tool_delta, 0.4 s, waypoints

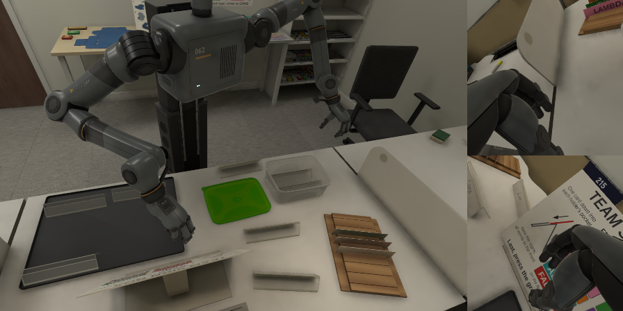R -115 672 395, 1 100 1, 78 -1 -63, 44, tips 17 17 124, 26 77 124, 6 77 124, -13 40 67. L 504 666 914, 0 100 1, -75 0 67, 62, tips 17 12 122, 25 -67 125, 6 -67 124, -14 -67 121. Base. Camera 814, 5 68 73, 100 -7 0

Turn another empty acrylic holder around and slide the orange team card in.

R498500500500500500501t501500500i500500500m500500500r500500500 L501498499500500500501t500500500i500500500m500500500r500500500 B500500412
